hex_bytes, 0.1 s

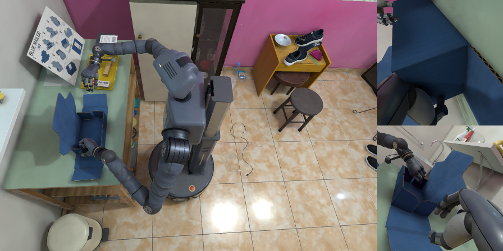R -473 1070 794, -11 85 -51, -21 -52 -83, 32, tips 15 20 125, 24 67 126, 6 67 125, -10 40 66, -21 39 60. L -492 1134 435, -90 40 -18, 20 0 -98, 0, tips 18 -36 106, 20 -50 104, 6 -46 62, -10 -43 55, -22 -42 50. Base. Camera 1184, 7 88 47, 100 -8 0

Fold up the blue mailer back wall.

7D678D8037B18237C0D1580082C8008017D7801800800800800800800800800800800800800800800800FFF800800800800800800800800800800800800800800800800800800
